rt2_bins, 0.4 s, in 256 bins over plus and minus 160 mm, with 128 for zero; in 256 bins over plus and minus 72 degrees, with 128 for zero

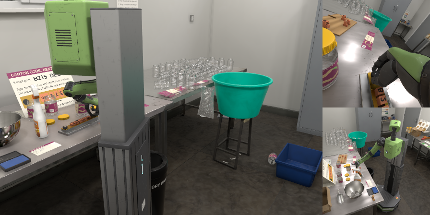R 282 -501 46, 6 -20 -98, -78 -62 8, 16, tips 13 32 124, 24 63 126, 6 64 125, -10 42 56. Base. Camera -456 881 614, 22 -92 -33, -97 -23 -1

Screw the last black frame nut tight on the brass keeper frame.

0 128 128 128 127 127 126 251 128 128 128 128 128 128 128 128 128 128 129 128 128 128 128
